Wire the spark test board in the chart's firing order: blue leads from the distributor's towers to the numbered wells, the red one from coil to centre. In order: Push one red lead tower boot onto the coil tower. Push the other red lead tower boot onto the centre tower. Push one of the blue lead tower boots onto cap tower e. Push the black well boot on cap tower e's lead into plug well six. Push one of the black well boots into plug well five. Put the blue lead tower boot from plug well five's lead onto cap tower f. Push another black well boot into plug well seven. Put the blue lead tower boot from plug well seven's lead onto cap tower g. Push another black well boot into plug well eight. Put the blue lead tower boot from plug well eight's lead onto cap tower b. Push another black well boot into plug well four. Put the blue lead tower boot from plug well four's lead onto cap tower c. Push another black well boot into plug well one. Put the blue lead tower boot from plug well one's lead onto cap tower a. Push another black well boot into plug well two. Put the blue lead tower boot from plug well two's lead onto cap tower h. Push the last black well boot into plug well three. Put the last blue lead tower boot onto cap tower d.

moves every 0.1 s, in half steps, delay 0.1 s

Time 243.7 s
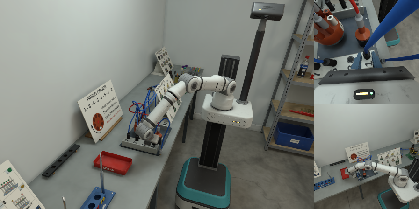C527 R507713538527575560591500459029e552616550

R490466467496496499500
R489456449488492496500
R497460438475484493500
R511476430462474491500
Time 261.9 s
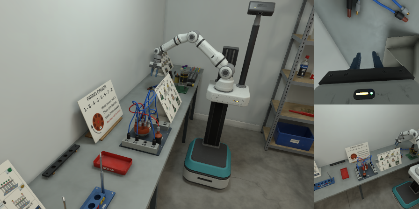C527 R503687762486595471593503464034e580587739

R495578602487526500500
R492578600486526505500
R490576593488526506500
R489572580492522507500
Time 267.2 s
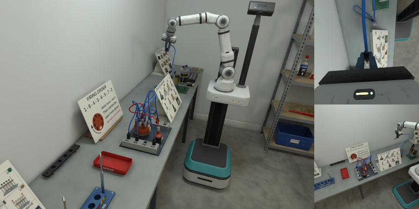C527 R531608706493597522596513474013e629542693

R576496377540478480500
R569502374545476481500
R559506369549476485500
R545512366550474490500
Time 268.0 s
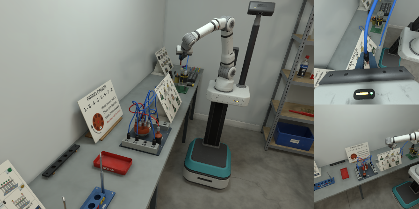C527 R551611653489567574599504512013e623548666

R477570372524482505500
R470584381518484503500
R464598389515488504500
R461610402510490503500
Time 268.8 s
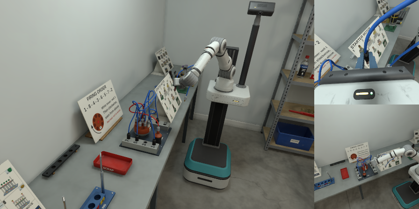C527 R538649610471549583595504531013e604584627

R459646458500496497500
R463646469498496496500
R469644479498496496500
R473632487
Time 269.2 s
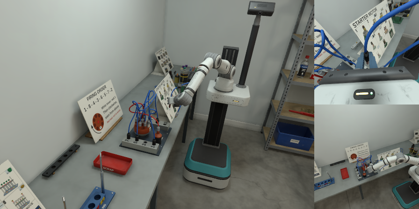C527 R531678602470548582594502533013e597608618

R479614494498498496500
R487586497
R494562498
R498532499
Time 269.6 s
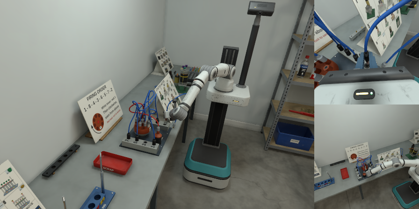C527 R527699600470549582594500534013e594624615

R499512502
hold
hold
hold
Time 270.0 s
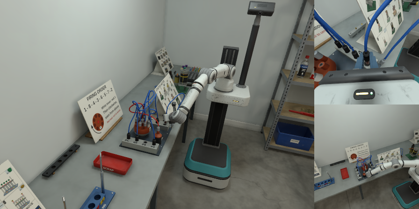C527 R527702600470550581594501535017e594625615

hold
hold
hold
hold
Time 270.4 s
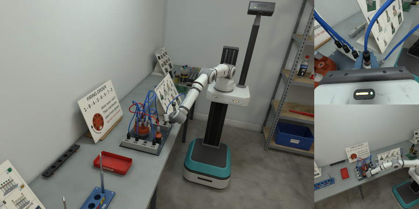C527 R527702600470550581594501535020e594625615

R498508503498500499500
R496516505498500496500
R496518505
R499514502
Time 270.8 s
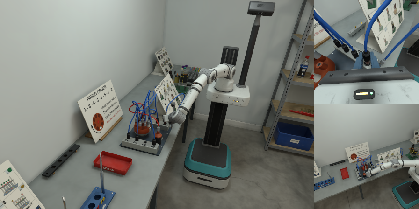C527 R526705601471551581594499534020e593627616

R500512500
R500512500
hold
hold
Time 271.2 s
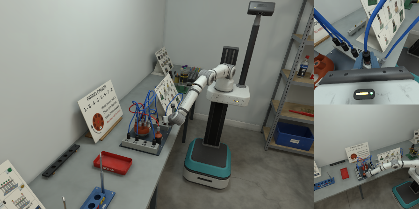C527 R526707601470551581594500535020e593629615

R503502500
hold
hold
R502508501
R502518501
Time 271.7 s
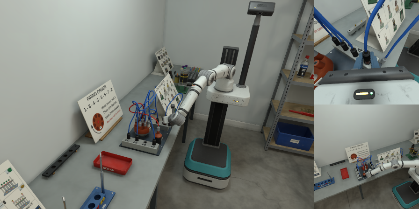C527 R526707601470551581594500535020e593629615

R502524501
R502524501
R502524501
R502528501
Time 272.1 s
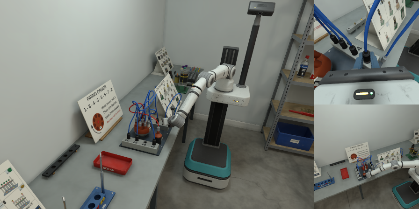C527 R526711601470550581594500535020e593633615

R500534503
R499534504
R501526506
R501522506
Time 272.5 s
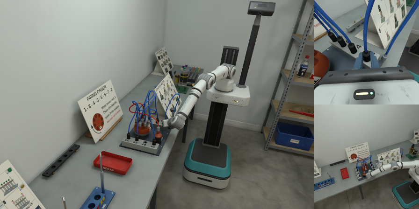C527 R526713601470550581594500535020e592636615

R500510503
R502500501
R502498501
hold
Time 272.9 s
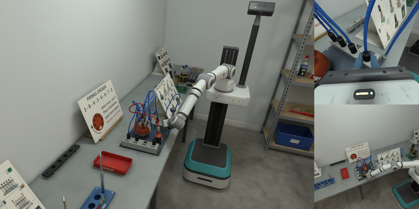C527 R526713601470550581594500535020e592635615

hold
hold
hold
hold
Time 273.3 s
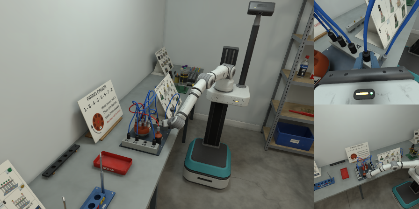C527 R526713601470551581594500535020e592634615

R502498501498500499510
R500498500498500499509
R502498497
R503496492
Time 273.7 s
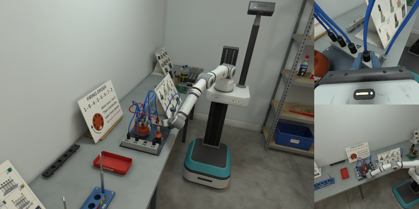C527 R526713600470551581594499535029e592634615

R507488480
R509482472500498497500
R511484466496490489500
R508492466489480479500
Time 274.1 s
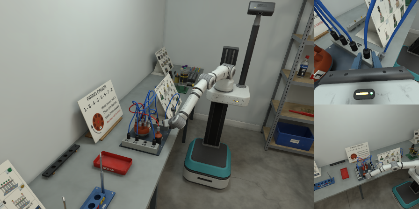C527 R528711595470553579593497537029e594634614

R509498472480468470500
R514502475477462465500
R523502477474458462500
R530502480474458462500
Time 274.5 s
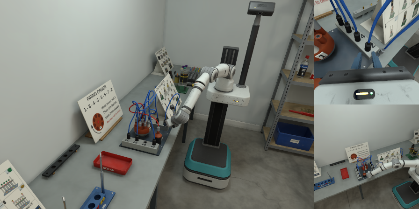C527 R530711590467571562578484560029e596618615

R538500484471456465500
R546498490470456467500
R553496493470454470500
R558494496468454473500
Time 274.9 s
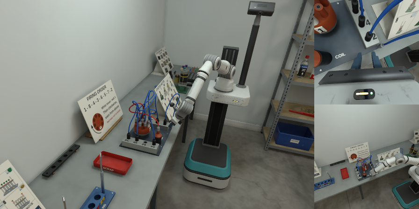C527 R539711587469588536551483585029e599597621

R563492503465454476500
R564490509463454479500
R562490517463454486500
R556492525460454492500
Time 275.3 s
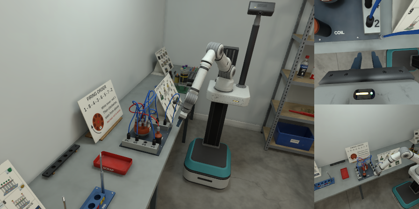C527 R552709588476597503519501598029e603580632

R546494535460456502500
R534496538463460509500
R521498531473470512500
R507500523485482513500
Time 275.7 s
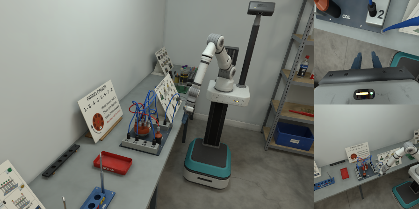C527 R560708595475593473490525596029e604570641

R498502519491488516500
R495504519493490515500
R497502520492488514500
R498502519492488514500
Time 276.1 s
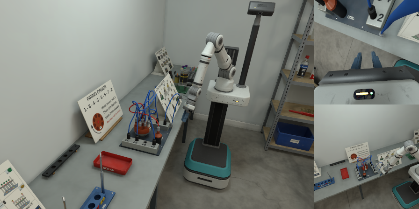C527 R559708599468588465480530593029e602570643

R492506527491484526500
R485512539492480544500
R478516549496478558500
R475516549504480564500
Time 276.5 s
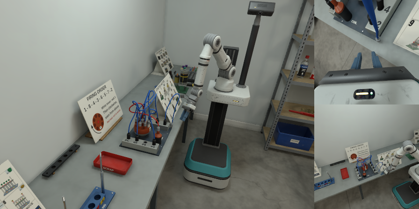C527 R557710606451575455460526588029e597575643

R474514543511482558500
R476514535514486551500
R474518518511492538500
R470524500507496523500
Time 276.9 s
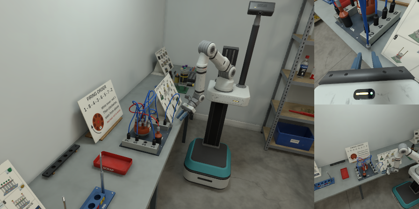C527 R552714614432558455446503584029e590587638

R476518492
R486508495500500503500
hold
hold
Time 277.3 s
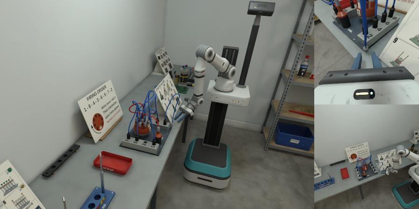C527 R548716613430555455445499584029e588591636

R479512484499500502500
R462526471496500502500
R456532469
R465526476
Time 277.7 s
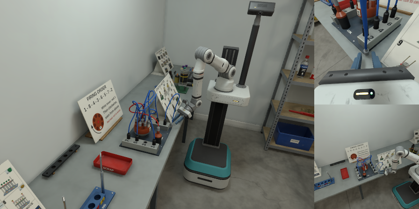C527 R542721608430554454445500584029e585596635

R478516486
R486510492
R494504495
R497500498
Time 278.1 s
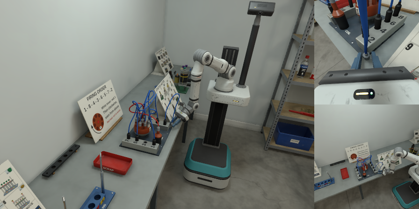C527 R539723606429554454445500584029e584598635

hold
R500500500500500500471
hold
hold
hold
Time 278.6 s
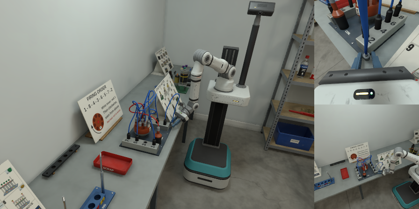C527 R539723606429554454445500584020e584598635

hold
hold
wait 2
R505474504
R509446504504502501500
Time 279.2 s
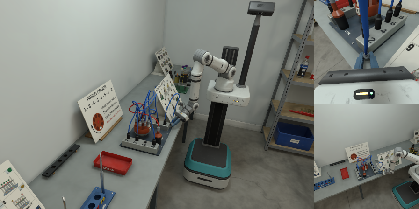C527 R539723606429554454445500584017e585597635

R509418494514508498500
R510408480522514497500
R508408460523520493500
R504422448517524491500
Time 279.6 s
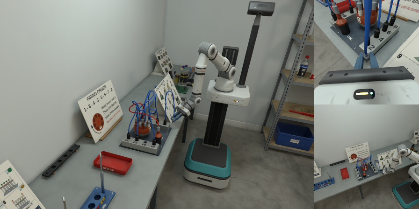C527 R541707604428559465451491587017e599578637

R490440437510526490500
R471456433503528492500
R450472434496534495500
R435484440494538498500
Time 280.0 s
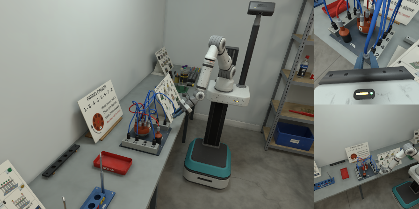C527 R537695591426565482467489594017e607575634

R419498448493542500500
R406504456493544500500
R392504473492542501500
R387498489492536504500
